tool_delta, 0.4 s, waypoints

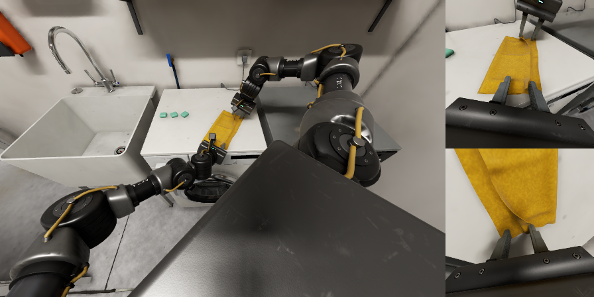R 81 531 651, -21 93 29, -86 -32 40, 38. L -18 533 445, 26 44 86, 88 26 -40, 38. Camera 555, 0 79 61, 100 0 0

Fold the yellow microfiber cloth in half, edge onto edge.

R500509500500500500524 L500500500
